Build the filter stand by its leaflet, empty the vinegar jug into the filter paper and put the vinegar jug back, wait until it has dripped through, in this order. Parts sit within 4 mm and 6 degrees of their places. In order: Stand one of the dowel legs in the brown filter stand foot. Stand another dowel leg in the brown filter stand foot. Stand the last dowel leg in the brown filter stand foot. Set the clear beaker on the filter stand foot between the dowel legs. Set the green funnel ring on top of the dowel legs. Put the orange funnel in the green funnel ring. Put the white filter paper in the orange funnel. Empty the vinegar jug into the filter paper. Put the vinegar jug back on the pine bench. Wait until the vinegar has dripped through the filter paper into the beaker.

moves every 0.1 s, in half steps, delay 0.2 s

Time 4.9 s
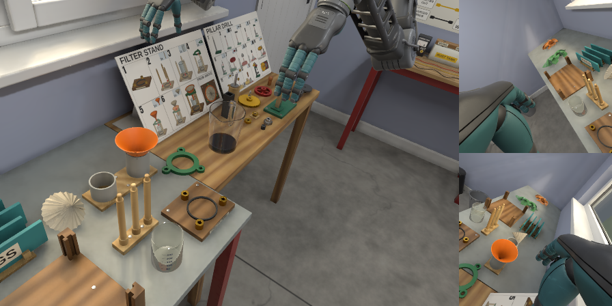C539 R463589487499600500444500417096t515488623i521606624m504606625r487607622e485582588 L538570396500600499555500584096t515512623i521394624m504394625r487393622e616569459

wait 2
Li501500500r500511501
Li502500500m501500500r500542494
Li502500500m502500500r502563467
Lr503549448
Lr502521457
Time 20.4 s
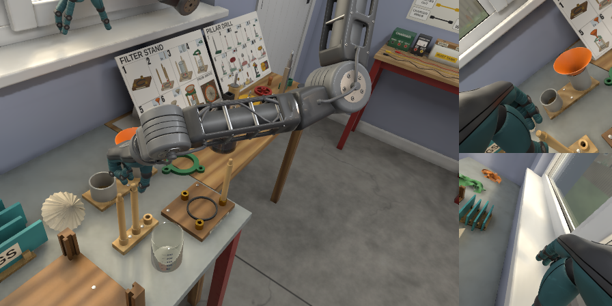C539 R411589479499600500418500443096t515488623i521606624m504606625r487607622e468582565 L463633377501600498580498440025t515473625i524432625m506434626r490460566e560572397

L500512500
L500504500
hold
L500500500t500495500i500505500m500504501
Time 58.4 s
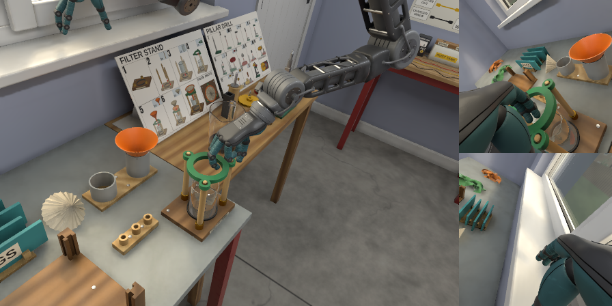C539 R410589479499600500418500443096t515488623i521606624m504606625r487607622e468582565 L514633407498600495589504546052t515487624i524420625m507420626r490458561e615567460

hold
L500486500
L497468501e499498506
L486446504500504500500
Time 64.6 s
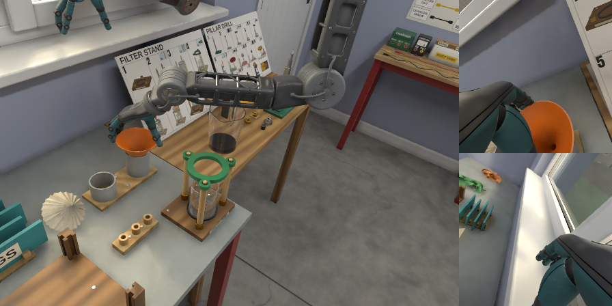C539 R410589479499600500418500443096t515488623i521606624m504606625r487607622e468582565 L452646435501600499598499480096t515518621i521391623m504394625r487396621e564586430

L503432499t500494502i499507502m500503500
L500418500t500495501i500505501m500504500r500501500
L500418500500502500500t500495501
L503446499t500500499i500497498m500504499r500504500
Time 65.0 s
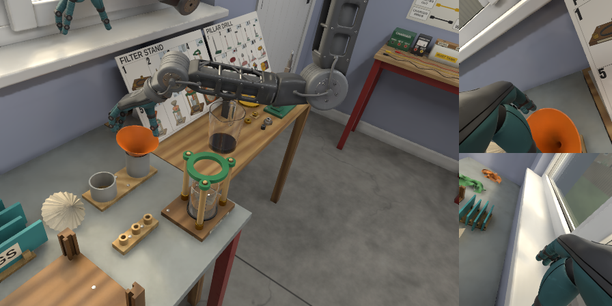C539 R411589479500600500418500443096t515488623i521606624m504606625r487607622e468582565 L453635435501600499598499480090t515505625i521402627m504398626r487399622e565586429

Lm500504500
Lt500502499i500494498m500505500r500504500
L500500500t500498499m500505500r500504500
Lt500497500m500505500r500504500
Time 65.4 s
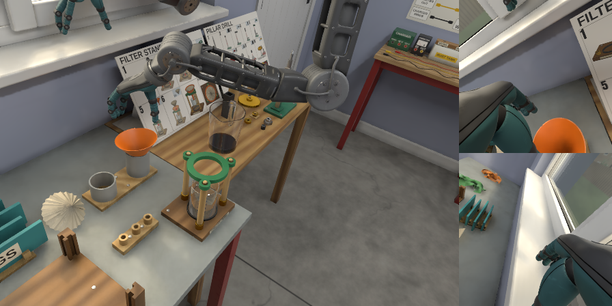C539 R410589479499600500418500443096t515488623i521606624m504606625r487607622e468582565 L453626435501600499598499479084t515503625i520406627m504403625r487402622e565586427

Lt500497500m500505500r500504500
Lt500496500i501491498m500505500r500504500
Lm500505500r500504500
Lt500496500i500493498m500505500r500504500
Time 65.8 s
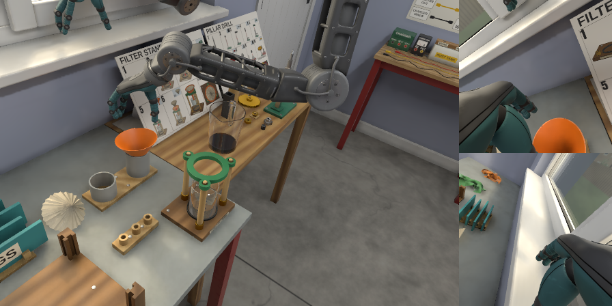C539 R410589479499600500418500443096t515488623i521606624m504606625r487607622e468582565 L453626435501600499598499479078t515500625i521405627m504409625r487407622e565586427

Lt500496500m500505500r500504500
Lt500496500m500505500r500504500
Lt500497500m500505500r500505500
Lt500497500m500505500r500505500
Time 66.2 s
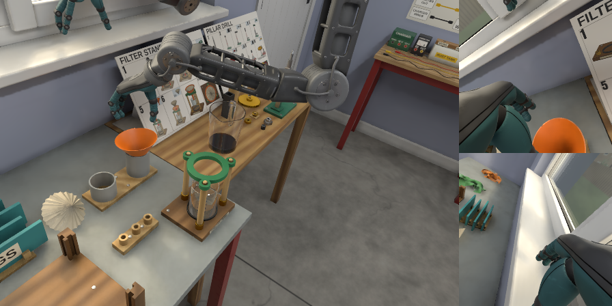C539 R410589479499600500418500443096t515488623i521606624m504606625r487607622e468582565 L453626435501600499598499479073t515495625i521397625m504416625r488413622e565586427

Lt500497500m500505500r500505500
Lt500497500m500505500r500505500
Lt500497500m500505500r500505500
Lt500497500m500505500r500505500
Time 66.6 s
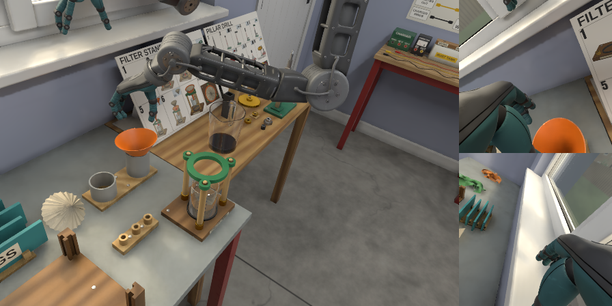C539 R410589479499600500418500443096t515488623i521606624m504606625r487607622e468582565 L453626435501600499598499479066t515491625i521397625m504422625r488419622e565586427

Lt500497500m500505500r500505500
Lt500497500m500505500r500506500
Lt500497500m500505500r500506500
Lt500496500m500505500r500506500
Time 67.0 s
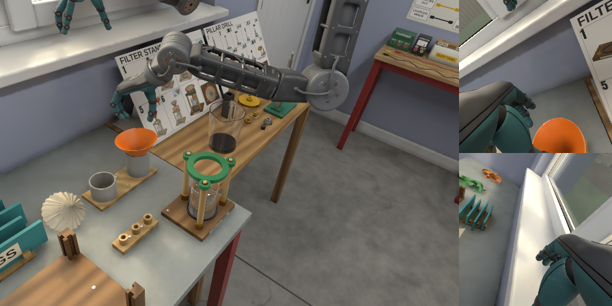C539 R410589479499600500418500443096t515488623i521606624m504606625r487607622e468582565 L453626435501600499598499479060t515488625i521397625m504429625r488425622e565586427

Lm500505500r500506500
Lt500496500m500505500r500506500
Lt500496500m500505500r500506500
Lt500496500m500505500r500506500
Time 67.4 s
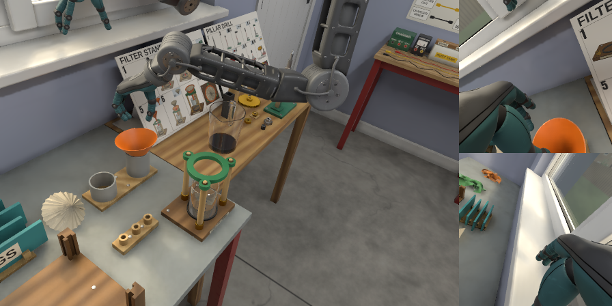C539 R410589479499600500418500443096t515488623i521606624m504606625r487607622e468582565 L453626435501600499598499479052t515484625i521397625m504435625r488433622e565586427

Lt500496500m500505500r500506500
Lt500496500m500505500r500506500
Lt500495500m500505500r500506500
Lt500495500m500505500r500506500
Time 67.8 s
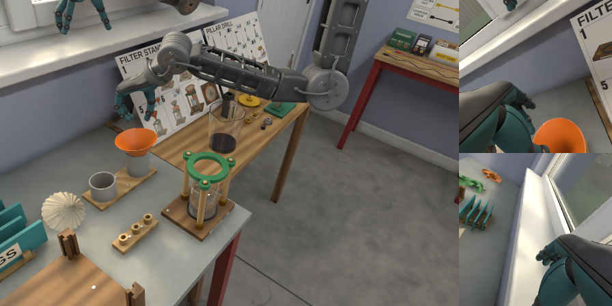C539 R410589479499600500418500443096t515488623i521606624m504606625r487607622e468582565 L453626435501600499598499479044t515479625i521397625m504441626r488441622e565586427

Lt500495500m500506500r500505499
Lt500495500
Lt500495500
Lt500495500r500501500
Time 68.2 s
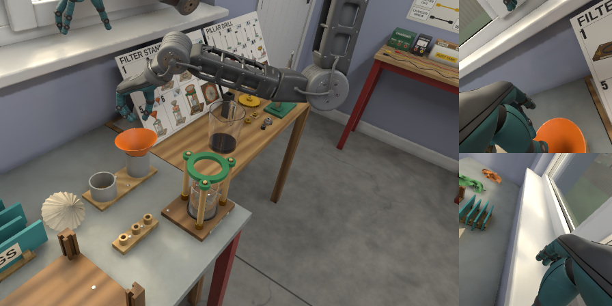C539 R410589479499600500418500443096t515488623i521606624m504606625r487607622e468582565 L453626435501600499598499479035t515473625i521397625m504448626r488448622e565586427

Lt500495500
Lt500495500
Lt499495500
Lt499495500
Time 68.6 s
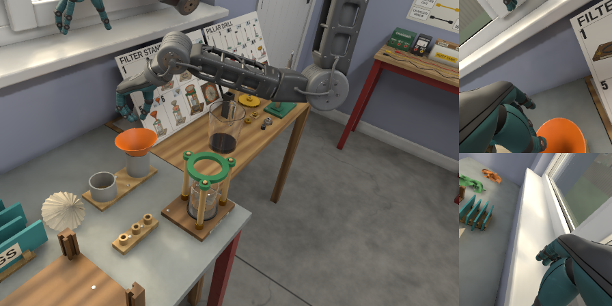C539 R410589479499600500418500443096t515488623i521606624m504606625r487607622e468582565 L453626435501600499598499479028t516467625i521397625m504450626r488449621e565586427

Lt500495500
Lt500495500
Lt500497499i500501500m500501499r500487501
Lt501494498i500504501m500502499r500481500
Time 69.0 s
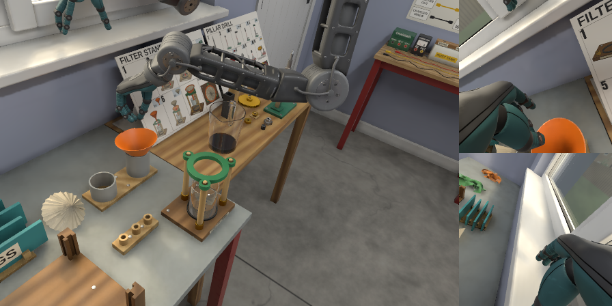C539 R410589479499600500418500443096t515488623i521606624m504606625r487607622e468582565 L453626435501600499598499479022t515461625i521397625m504450626r488449621e565586427

Lt500498500i500502500m499500500r500499500
Lr500506500
Lr500506500
Lm501500500r500506499
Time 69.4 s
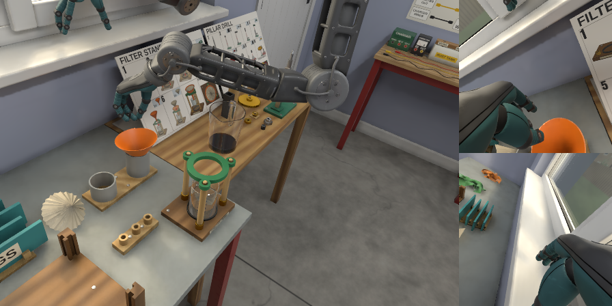C539 R410589479499600500418500443096t515488623i521606624m504606625r487607622e468582565 L453626435501600499598499479015t515457624i520404627m504450625r487439622e565586427

Lr500506500
Lr500505500
Lt500498498i500493498m500501499r500482500
Lt500493497i500496499m500502499
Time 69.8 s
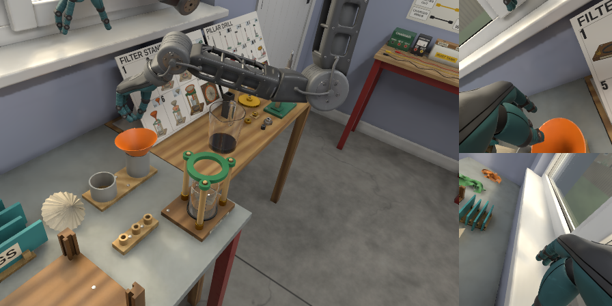C539 R410589479499600500418500443096t515488623i521606624m504606625r487607622e468582565 L453626435501600499598499479016t515457625i520405627m504449626r487448622e565586427

Lt500492497i500498500m500503499
Lt500494498
Lt499500500i500497499m500501499
Lt499501500m500501499
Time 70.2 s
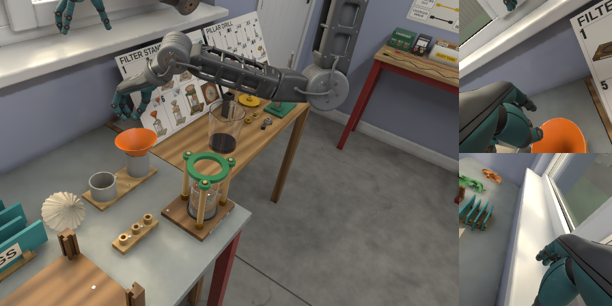C539 R410589479499600500418500443096t515488623i521606624m504606625r487607622e468582565 L453626435501600499598499479012t516453623i520402627m504450626r487429622e565586427

Lt499504502i501502499m500499500r500505500
Lm500500501
Li500503500m500501500r500505500
Li500504500m500501500r500505500
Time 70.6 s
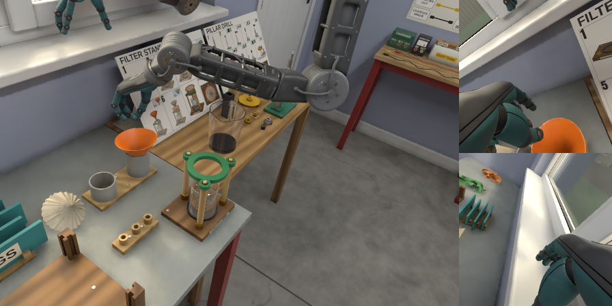C539 R410589479499600500418500443096t515488623i521606624m504606625r487607622e468582565 L453626435501600499598499479014t516455624i521402626m504449625r487432622e565586427

Lt499501500i500504500r500505500
Li500504500r500506500
Li500504500r500506500
Li500504500r500506500
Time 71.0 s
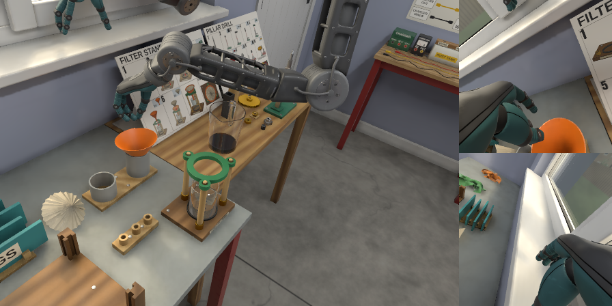C539 R410589479499600500418500443096t515488623i521606624m504606625r487607622e468582565 L453626435501600499598499479013t516456624i521407626m504450626r487438622e565586427

Li500504500r500506500
Li500504500r500506500
Li500504500
Li500504500
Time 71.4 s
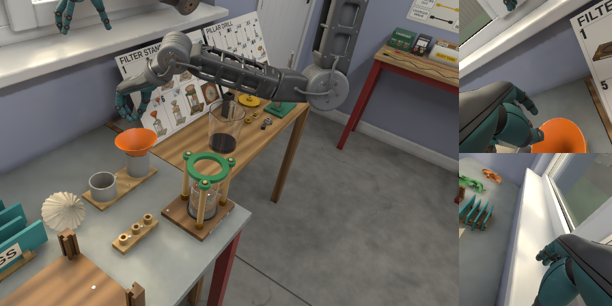C539 R410589479499600500418500443096t515488623i521606624m504606625r487607622e468582565 L453626435501600499598499479010t516456624i521412626m504450626r487446622e565586427

Li500504500
Li500504500
Li500505500
Li500505500
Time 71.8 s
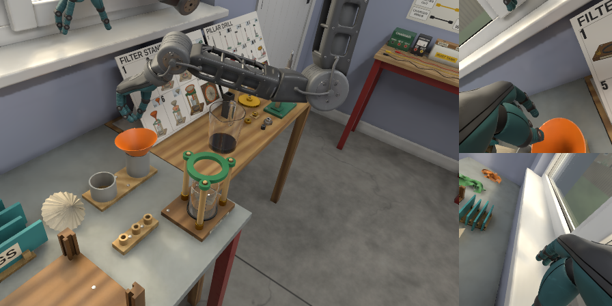C539 R410589479499600500418500443096t515488623i521606624m504606625r487607622e468582565 L453626435501600499598499479008t516456624i521417626m504450626r487449622e565586427

Li500505500
Li500505500
Li500506500
Lt499506500i500513500m500492500r500493500
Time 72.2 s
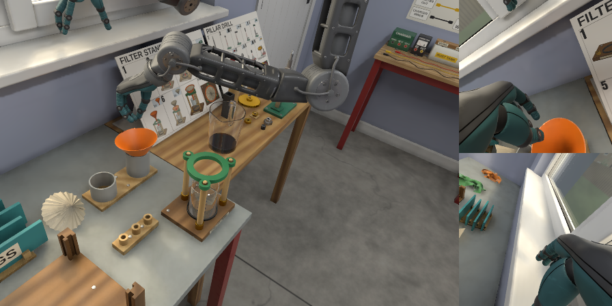C539 R410589479499600500418500443096t515488623i521606624m504606625r487607622e468582565 L453626435501600499598499479005t516456624i521424626m504450626r487449622e565586427

L500508500499500497500t499523500i500501500m500476501r500483500
L497518501497500494500t500533500i500486500m500470500r499470500
L496530503494500490500t500539500i500471500m500470500r501467501
L495536504493498487500t500536498i500472499m500464498r501466499
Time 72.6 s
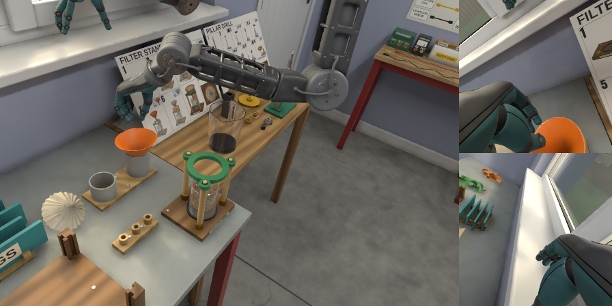C539 R411589479499600500418500443096t515488623i521606624m504606625r487607622e468582565 L453627435502600498598497479023t515470625i521430626m504434627r487437622e565586427

L496536503495498488500t500533492i500470492m500469495r501473496
L495528502496500491500t500512497i500489497m500488498r500492499e481498492
L498518499497500494500t500504498i500492497m500493497r500489497e489496487
Lt500507496i500491495m500489494r500486494
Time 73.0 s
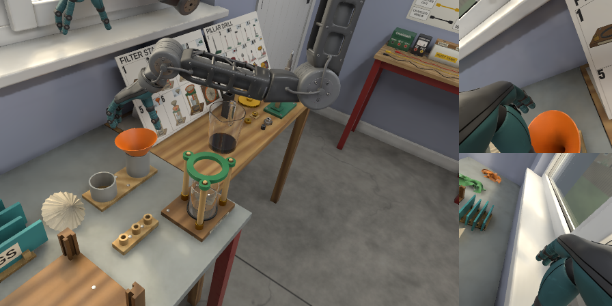C539 R410589479499600500418500443096t515488623i521606624m504606625r487607622e468582565 L453634435511599494597489480096t515516621i521392622m504392623r488396620e560586428

Lt499510494r500487494
Lt500508495r500492496
Lt500503498r500497498
Lt500504498i500495496m500495497r500494496
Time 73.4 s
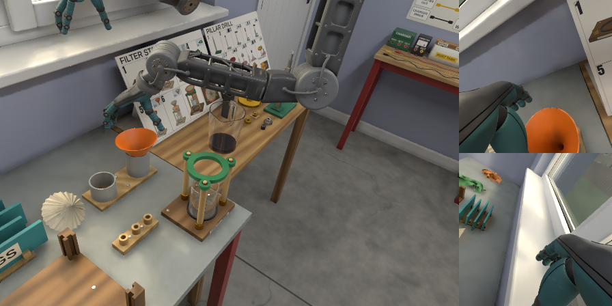C539 R410589479499600500418500443096t515488623i521606624m504606625r487607622e468582565 L452635435513599493597486480096t515523617i521383617m504382618r488383615e559585427

Lt500505497
hold
Lr500499499
hold
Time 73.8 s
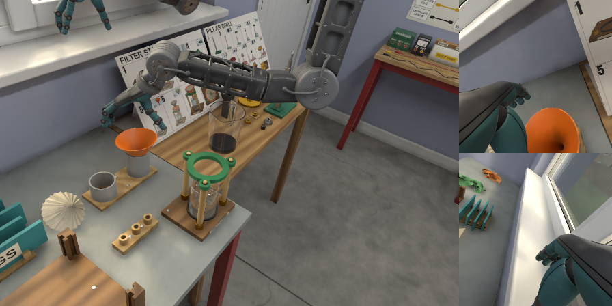C539 R410589479499600500418500443096t515488623i521606624m504606625r487607622e468582565 L453635435512599493597486480096t515529614i521378613m504377615r487376611e559585427

hold
L499512502t500499501m500501501r500503502
L497526501t500496502i500502501m500503501
L500542500t500497502i500503503m500503502
L500548500502500501500i500501500m500501500
L500544500t500496502i500502501m500502501
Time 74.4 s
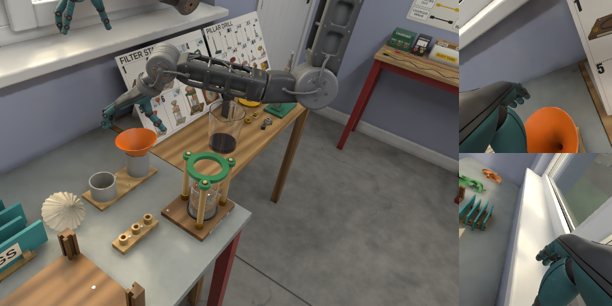C539 R410589479499600500418500443096t515488623i521606624m504606625r487607622e468582565 L452638435513599493597486480096t515528614i521378613m504378615r488378612e559585427

L498534499t500501499m500501500
L499518497t500499500i500503502m500502501
Lt500502499i500500501m500499500
L500500500t500498501i500499499m500500501
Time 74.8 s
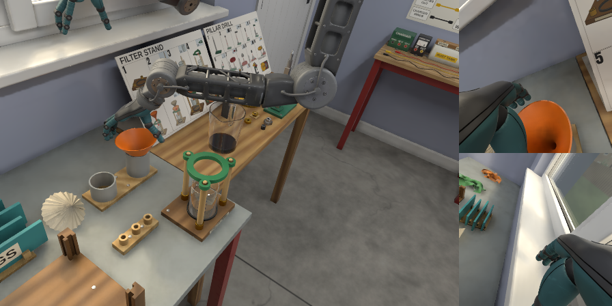C539 R410589479499600500418500443096t515488623i521606624m504606625r487607622e468582565 L452647435512599494597487480096t515525616i521381615m504380616r488379613e558586428

Li500503502m500504503r500505504
Lt500496503i500504503m500505504
Li500503502m500505503r500505504
Lt500497502i500503503m500505503r500506504
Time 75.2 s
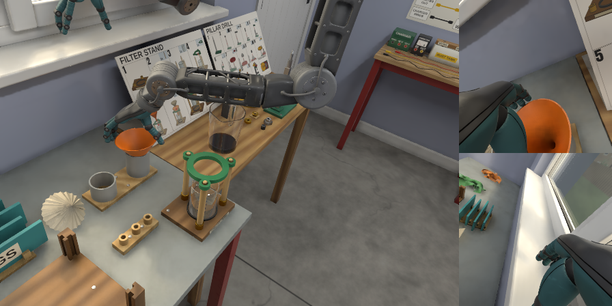C539 R410589479499600500418500443096t515488623i521606624m504606625r487607622e468582565 L452648435512599494597487480096t515524616i521383617m504382619r488382615e558586428

Li500504503m500505503r500507503
Lt500498501i500505503m500505503r500507503
Lt500498502i500507504m500505503r500506502
Lt500497501m500505502
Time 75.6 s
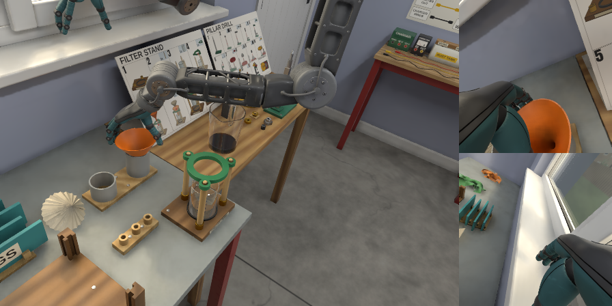C539 R410589479499600500418500443096t515488623i521606624m504606625r487607622e468582565 L452648435512599494597487480096t515520619i521387620m504389623r488390620e558586428

Lt500495503i500501500m500505501r500503501
Lt500498501m500505501r500506501
Lt500498500m500506500
Lt500492503i500507503m500501500r500504500
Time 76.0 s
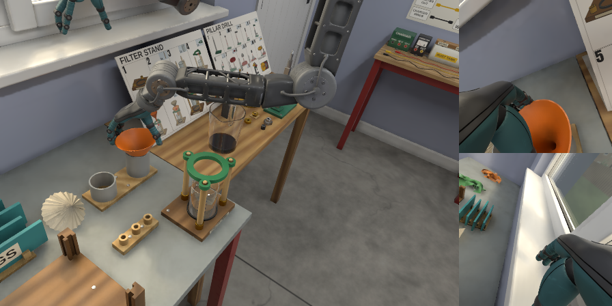C539 R410589479499600500418500443096t515488623i521606624m504606625r487607622e468582565 L452647435512599494597487480096t515520620i521389622m504395625r488395621e558586428

Lt500487504i500509503r499500500
Lt499485505i500509503m500501500r500501500
hold
Lm500503501
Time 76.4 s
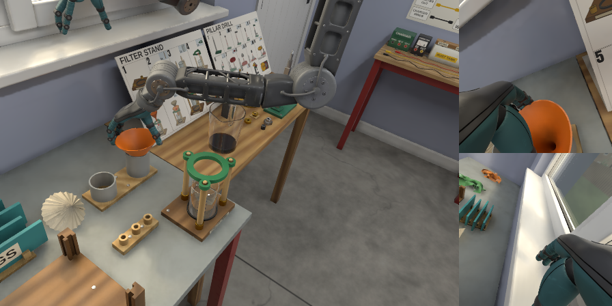C539 R410589479499600500418500443096t515488623i521606624m504606625r487607622e468582565 L452647435512599494597487480096t516518620i521390623m504396625r487397621e558586428

hold
hold
L503490499501500503500
L503476499503500506500
L504460497505500512500t498489503i499508503r501503501
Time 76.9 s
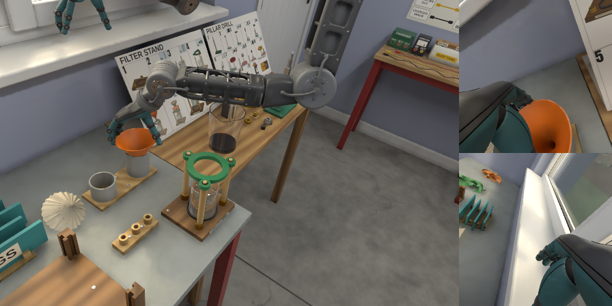C539 R410589479499600500418500443096t515488623i521606624m504606625r487607622e468582565 L452647435512599494597487480096t515518621i522390623m504396625r487397621e558586428

L504452497506500515500t500491503i499510503m500505500r500502500
L504454500505500512500t501492503i500509502m500506500r500501500
L502464501504500509500i500506501
Lr500501500
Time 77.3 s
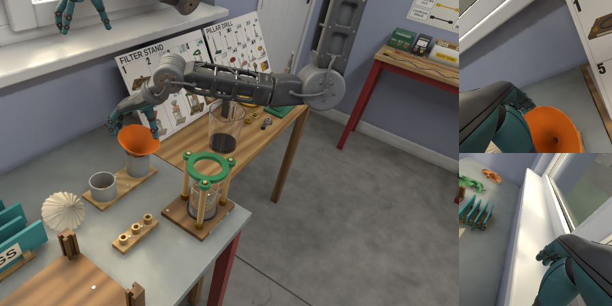C539 R411589479500600500418500443096t515488623i521606624m504606625r487607622e468582565 L453639435504600497598496480089t514505625i521401626m504401626r488400622e563585427

Lt500507498i500496498m500500499
L500500500t500503498i500499498m500504499r500505500
Lt500501499i500501499m500504500r500505500
L500500500t500497499i500505500m500505500r500505500
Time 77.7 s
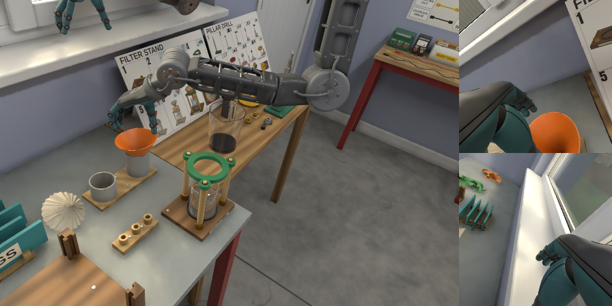C539 R410589479499600500418500443096t515488623i521606624m504606625r487607622e468582565 L453635435501600499598499480084t515503625i521403626m504404625r488401622e565585426

Lt500496500i500506500m500505500r500505500
Lt500496500i500506500m500505500r500505500
Lt500495500i500506500m500505500r500505500
Lt500495500i500506500m500505500r500505500
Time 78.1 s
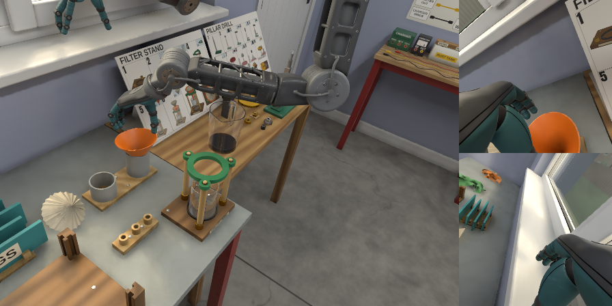C539 R410589479499600500418500443096t515488623i521606624m504606625r487607622e468582565 L453635435501600499598499480075t515500624i521409625m504411625r488408622e565585426

Lt500495500i500506500m500505500r500505500
Lt500495500i500505500m500505500r500505500
Lt500495500i500505500m500505500r500505500
Lt500495500i500505500m500505500r500505500
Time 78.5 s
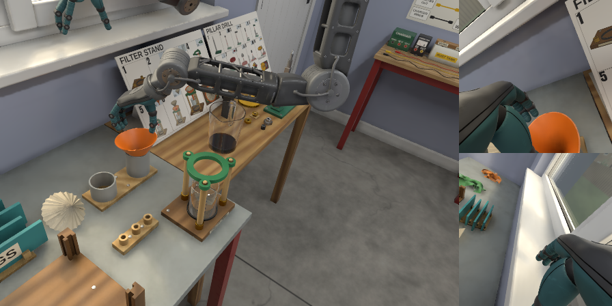C539 R410589479499600500418500443096t515488623i521606624m504606625r487607622e468582565 L453635435501600499598499480062t515494624i521417625m504417625r488414622e565585426

Lt500495500i500505500m500505500r500505500
Lt500495500i500505500m500505500r500505500
Lt500496500i500505500m500505500r500505500
Lt500496500i500505500m500505500r500505500
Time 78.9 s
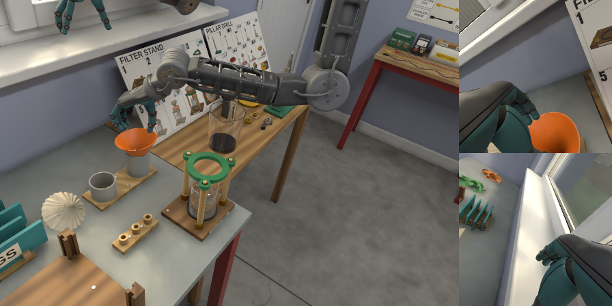C539 R410589479499600500418500443096t515488623i521606624m504606625r487607622e468582565 L453635435501600499598499480049t515488624i521423625m504423625r488421622e565585426

Lt500496500i500505500m500505500r500505500
Lt500495500i500504500m500505500r500505500
Lt500495500i500504500m500505500r500505500
Lt500495500i500504500m500505500r500505500
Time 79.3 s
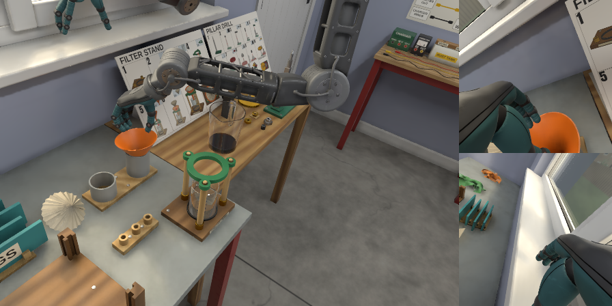C539 R410589479499600500418500443096t515488623i521606624m504606625r487607622e468582565 L453635435501600499598499480038t515483624i521430625m504430625r488427622e565585426

Lt500495500i500504500m500505500r500505500
Lt500495500i500505500m500505500r500505500
Lt500495500i500505500m500505500r500505500
Lt499495500i500505500m500505500r500505500
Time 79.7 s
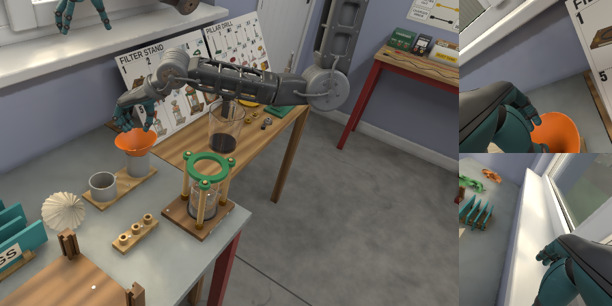C539 R410589479499600500418500443096t515488623i521606624m504606625r487607622e468582565 L453635435501600499598499480026t516477624i521435625m504436625r488434622e565585426

Lt499495500i500505500m500505500r500505500
Lt500495500i500505500m500505500r500505500
Lt500495500i500505500m500505500r500505500
Lt500495500i500505500m500505500r500505500
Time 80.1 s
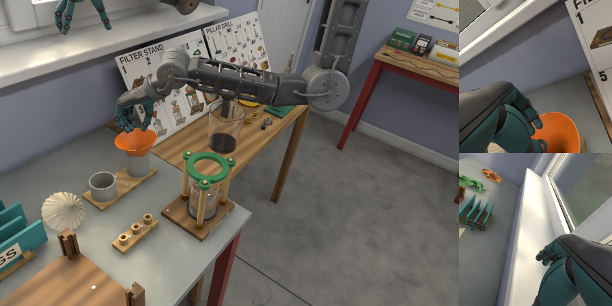C539 R410589479499600500418500443096t515488623i521606624m504606625r487607622e468582565 L453635435501600499598499480014t515471625i521441625m504443625r488440622e565585426

Lt500495500i500505500m500505500r500505500
Lt500494500i500505500m500503500r500505500
Li500503500
Lt500504501i501492502m500496501r500503499
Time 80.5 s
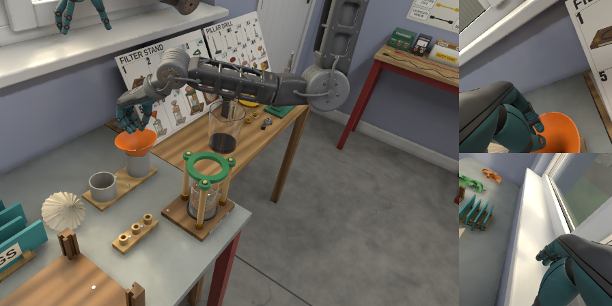C539 R410589479499600500418500443096t515488623i521606624m504606625r487607622e468582565 L453635435501600499598499480001t515464625i521447626m504449626r488446622e565585426

Lt499521503i502473504m500486503r501510490
Lt500536502i502459502m500467504r503517470
Lt501538498i502461497m502457500r503511454
Lt501530495i501476496m502462496r500499459
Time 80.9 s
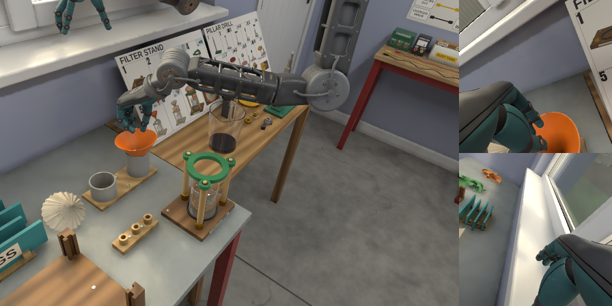C539 R410589479499600500418500443096t515488623i521606624m504606625r487607622e468582565 L453635435501600499598499480026t514475627i522430629m504439628r489457614e565585426

Li501486496m502478496r499494478
Li500493498m501490498
Lr500499498
hold
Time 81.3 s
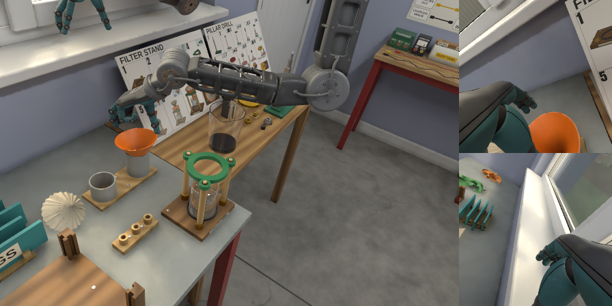C539 R410589479499600500418500443096t515488623i521606624m504606625r487607622e468582565 L453635435501600499598499480096t515511623i524397625m506396626r490460567e565585426

hold
L500488500t500488501i500507501m500507499
L504478500501500503500t500483501i500512501m500512499
L512474499500496509500t500485501i500514501m500512500
L520480502499494515500t499486500i500512500m500513500
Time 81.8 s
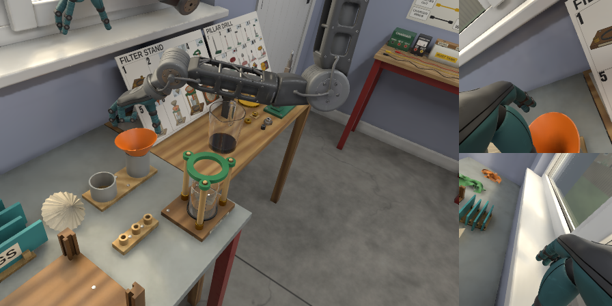C539 R410589479499600500418500443096t515488623i521606624m504606625r487607622e468582565 L453634435501600499598499480096t515509624i524396625m506396625r490460566e565585426

L524490502498492520500t499486500i500511500m500512500
L527496501499492522500t500487500i500511500m500512500
L527500501499492522500t500489500i500511500m500512500
L527502501497492521500t500492500i500512500m500512500
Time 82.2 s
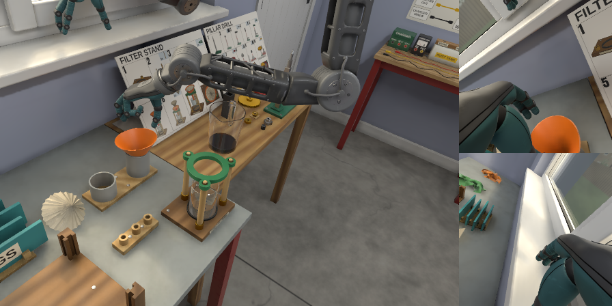C539 R410589479499600500418500443096t515488623i521606624m504606625r487607622e468582565 L456630435491600498598508483060t515488624i524414626m506413625r490460566e573585427

L527502501498490520500t500501500i500501500m500501500
L527500501500490521500t501496499i500503499m500502499r500500499
L527502501499492522500t500501500i500502500m500501500r499500500
L527502501497492521500t500496500i500505500m500504500r500500499
